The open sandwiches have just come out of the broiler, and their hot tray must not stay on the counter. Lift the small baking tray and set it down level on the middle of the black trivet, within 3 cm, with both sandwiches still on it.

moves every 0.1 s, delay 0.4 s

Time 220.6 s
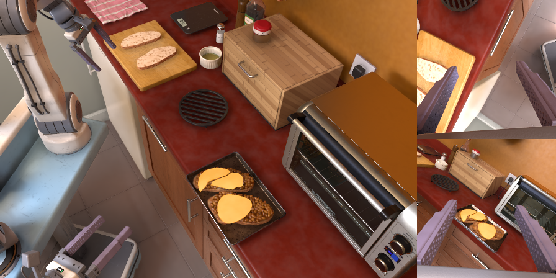C551 R454691343554507584578459453080e400619312 L423701490543590509457529415080e403612418

hold
R504503501500501501500 L504500497499499500500
R510507502500501503500 L511500493498498500500
R521514505500502506500 L523500486495495499500
R533521508500503509500 L537500478493492499500
R543527510500505511500 L548502471491489499500
R550531511499506513460 L556505466489488498460
R554533511499507514460 L558508464488486498460
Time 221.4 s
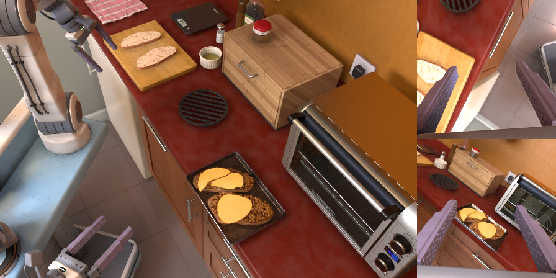C551 R457693344555508583579461452080e402619311 L426701488542590508458527413080e403612417

R556534512499507516460 L560511464487486498460
R557535512499508516471 L560515464487485498475
R557535512499508517500 L560518464487485497500
R557535511499508517500 L559521465486485497500
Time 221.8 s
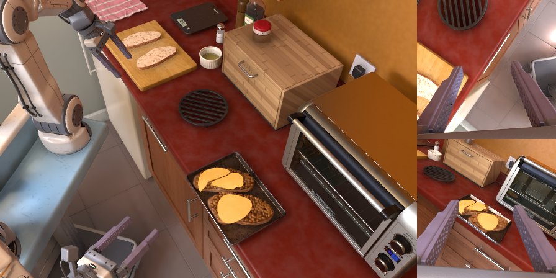C551 R472702347558517580581472448044e413623312 L443703478543590504471518406040e399613412

R558534511499508518500 L558524465486485497500
R558534511499509518500 L557527465486484498500
R557534511499509519500 L556530466486484498500
R555534511499509520500 L555533467485483497500
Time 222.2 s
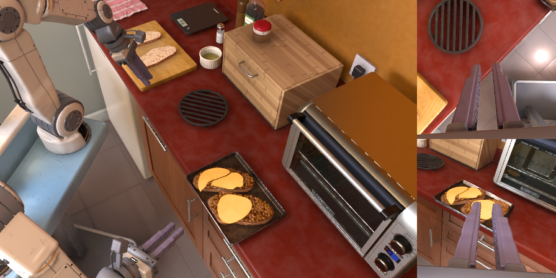C551 R490713352560529575580487442015e424629316 L463708467545589498487504401015e397612418

R552533510499510520500 L554536469484482497500
R548532510499510520500 L551538470484482497500
R544531509499510521500 L548539472484482498500
R538529509499510521500 L544540474484482498500
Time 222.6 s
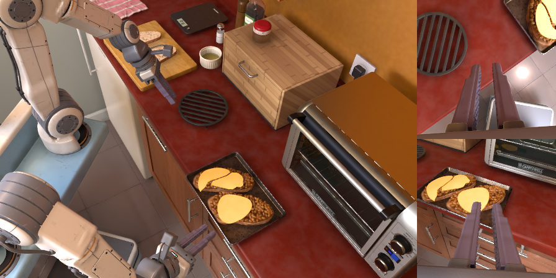C551 R509725356558542569576503435015e434635321 L481717456548587492505488401015e407612429

R532527509499509521500 L540540476484482498500
R524524508499509519500 L535539480485482497500
R517522507500509518500 L529536483486482497500
R511518505500508516500 L522529487488485497500
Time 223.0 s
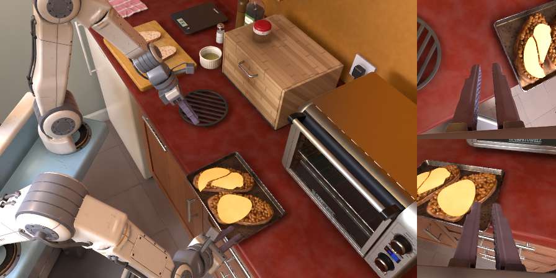C551 R522734359554554564567517428015e441641325 L496728447552585487522472406015e421615435

R506513504500506513500 L515521491490488498500
R503508502499504508500 L509513495
L504507498496496499500
hold
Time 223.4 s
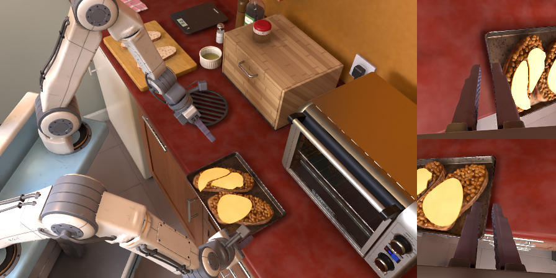C551 R530743362546567558554531421015e448650330 L508742440558580484540455420015e443624440

hold
hold
R499500500 L500500499
R500505502 L502505498
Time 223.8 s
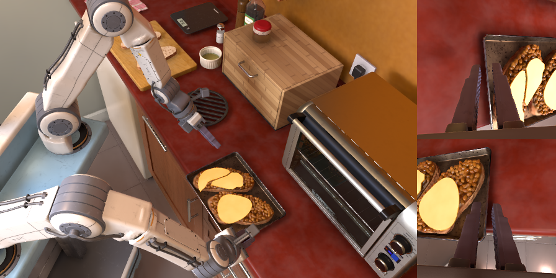C551 R531745363543571556548534419015e449651331 L510745439560578483544450426015e447627441

R501511505 L505510495
R502520509 L508518493
R503525511 L511524491
R502526511 L511524490
R503522510 L510522491
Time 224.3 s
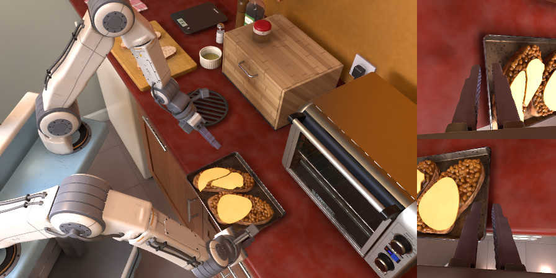C551 R531746363543571555548534419015e449652331 L511747438560578483544450426015e449628441

R501517508 L508516493
R501513506 L506511495
L503507497
hold
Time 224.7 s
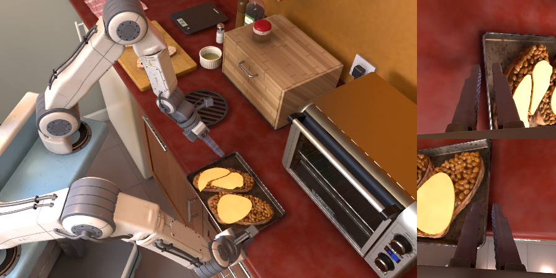C551 R532754367543571556548534419015e452657333 L514754435560578482544450426015e456634441

R500501501
hold
R500500500501500501485 L500501500500500500485
hold
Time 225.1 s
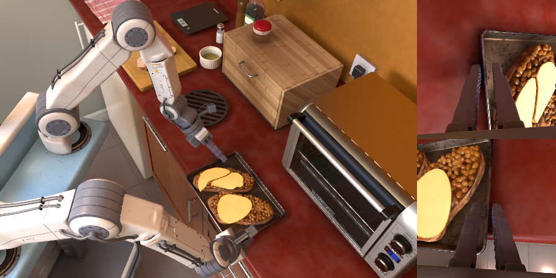C551 R532757368543571556549534419015e453659334 L516757434560578483544450426015e459636440

hold
R499499501500500500500 L501499499
L501498499
R500494501 L500494500
R500489501 L500489501
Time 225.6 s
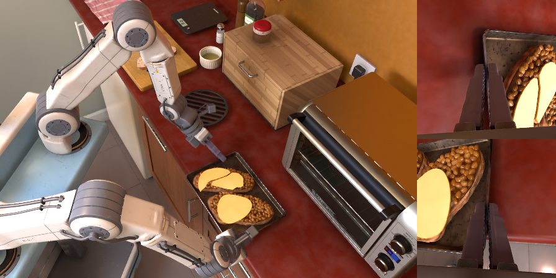C551 R532758368543571556548534419005e454660334 L516758434560578483545450426005e459637440

R500480503 L500480502500500500500
R499474504 L499475504
R499474505 L499475505
R498478506 L497478506
hold
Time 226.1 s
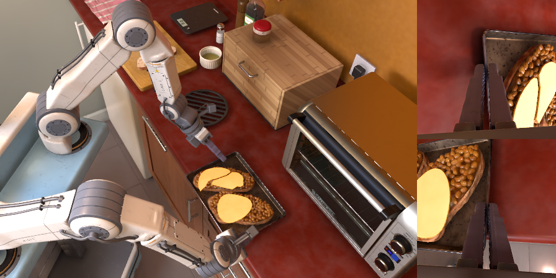C551 R532756368543571556548534419005e453658334 L516756434560578483545450426005e457635440

R499493502
L500497501
R500498500
hold
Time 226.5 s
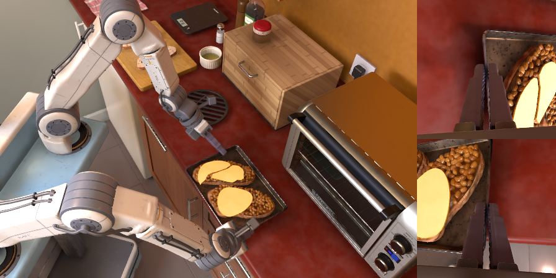C551 R532749370543571556548534419005e450653335 L515749436559579483545450426005e451630440

hold
R498498506 L498498506
R496496513 L496496513
R493494525 L493494525
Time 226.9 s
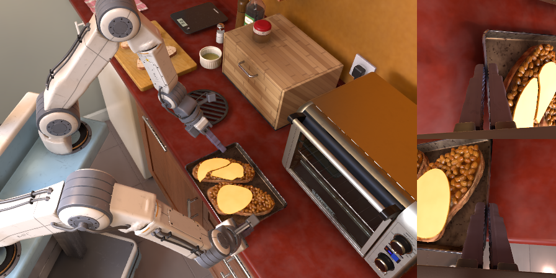C551 R532748370543571556548534419005e450653335 L515748436559579483545450426005e451629440

R491492535 L491492535
R488492546 L488492546
R487491554 L487492554
R485493559 L485493559
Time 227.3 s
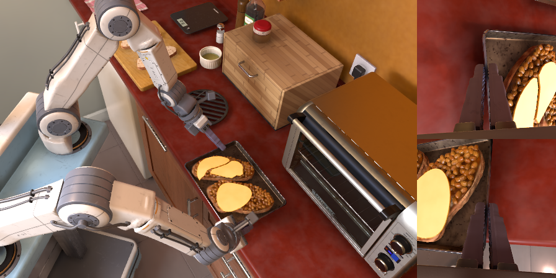C551 R531747374543571556548534419005e449652337 L514747440560578483544450426005e450629442

R484495561 L485495561
R484497561 L484497561
R484498561 L484499561
R484498561 L484499561
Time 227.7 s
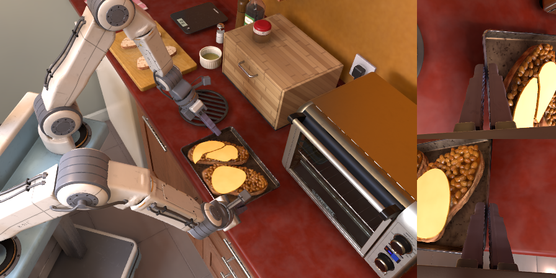C551 R527745390543571555548533419005e447649347 L510745456559579482544450426005e445628451

R483499561 L485499562
R483499562 L485499562
R483499561 L485500562
R484499561 L485500562
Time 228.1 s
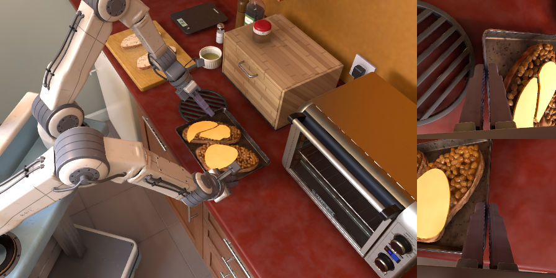C551 R522744410543571555548533419005e443648358 L505744476559579482544450426005e440631462

R484499561 L485500561
R484501561 L485501561
R484503559 L485503560
R485508553 L487508554
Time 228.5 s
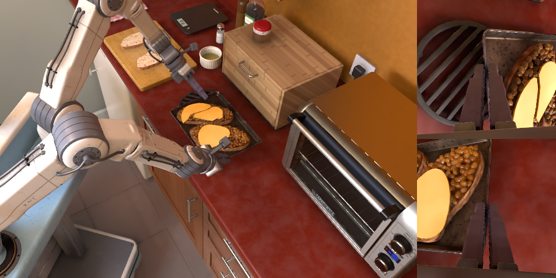C551 R516744430544571555548534419005e440650369 L499744496559579482544450426005e436635472

R488512545 L489512546
R491515533 L493515533
R494515522 L496515522
R496514512 L498514513
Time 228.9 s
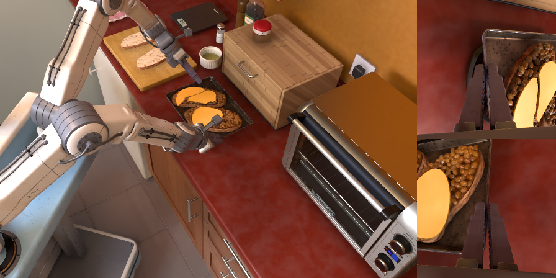C551 R511745449543571555548534419005e437655379 L494745515559579482545450426005e432642482

R498512506 L499512506
R498508502 L500508503
hold
hold
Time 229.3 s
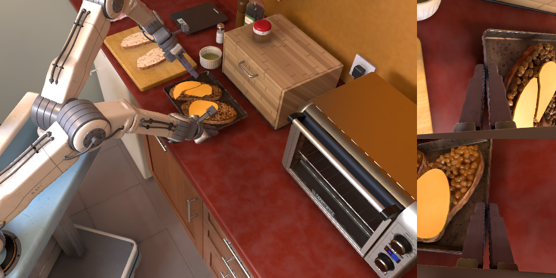C551 R509751458543571556548534419005e436661385 L491751524559579482545450426005e432649488

hold
hold
hold
hold
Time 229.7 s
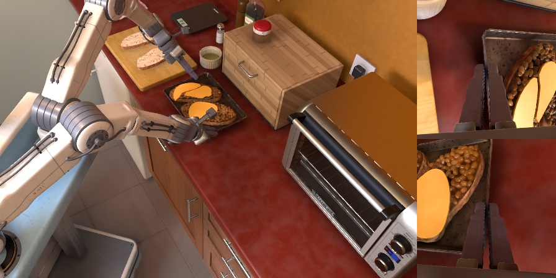C551 R508753459543571556548534419005e437663386 L491753525559579482545450426005e432651489

hold
R498499499
hold
hold
R498499499
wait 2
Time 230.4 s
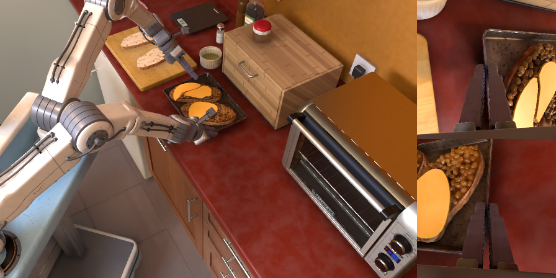C551 R508753459543571556548534419005e437663386 L491753525559579482545450426005e432651489

R499500499500500500510 L500500500501499499510
hold
R499500499
hold
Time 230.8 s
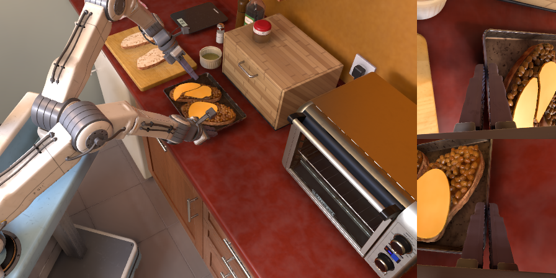C551 R508753459544571556548534419005e436663386 L491753525559579482544450426005e432651489

R499497498 L498497501
R498491495 L496491503
R498480490 L491480507
R497468484 L485469512
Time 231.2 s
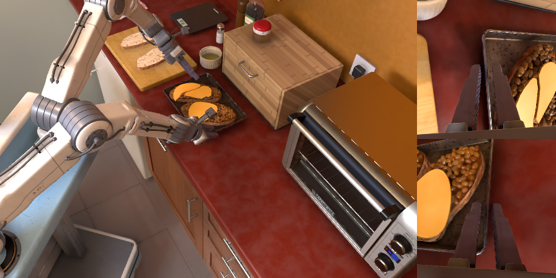C551 R508753459544571556548534419015e436662386 L492753525560579483545450426015e432651489

R496458479 L481460516
R495453477 L479455518
R495457479500500501535 L481458516500501500535
R496465483 L484467513
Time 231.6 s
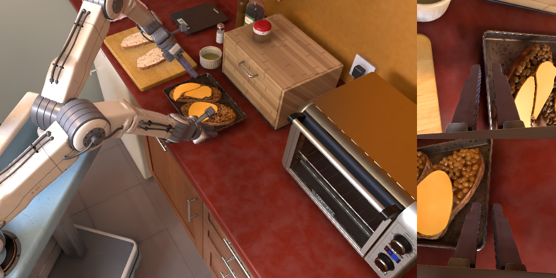C551 R508748456544571556548534419015e435658384 L489748527560578483545450426015e430648488

R497477488 L489478508
hold
L498495502
hold
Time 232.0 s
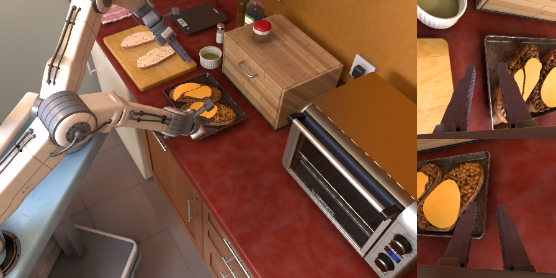C551 R506733450543571556548534419050e431646377 L483734532560578483544450425050e424643486

hold
hold
hold
hold
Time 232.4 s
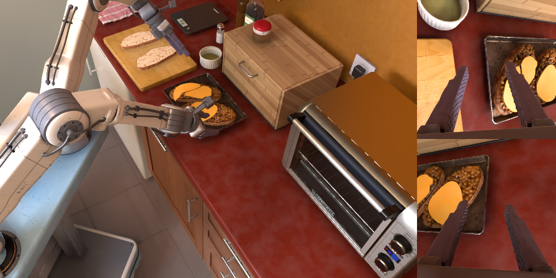C551 R506730448543571556548534419050e430644376 L481732534560578483544450425050e423642486

hold
hold
R501500501
hold
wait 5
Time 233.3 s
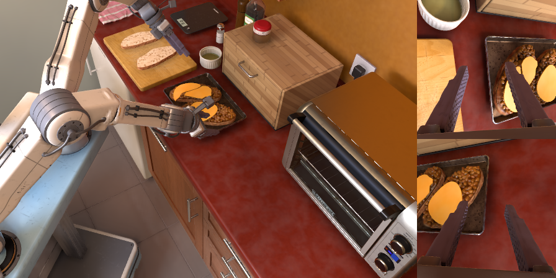C551 R506730448543571556548534419050e430644376 L481732534560578483544450425050e423642486

hold
hold
hold
hold
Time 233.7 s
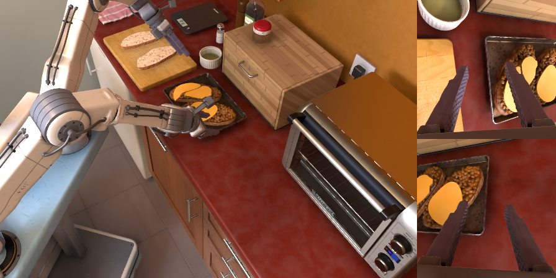C551 R506730448543571556548534419050e430644376 L481732534560578483544450425050e423642486

hold
hold
hold
hold
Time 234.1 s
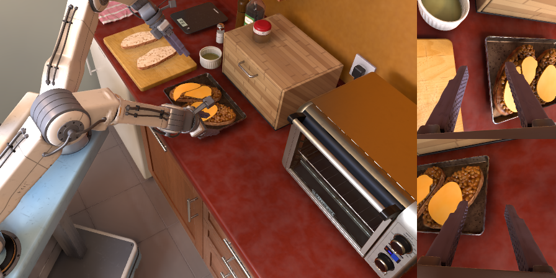C551 R506730448543571556548534419050e430644376 L481732534560578483544450425050e423642486

done
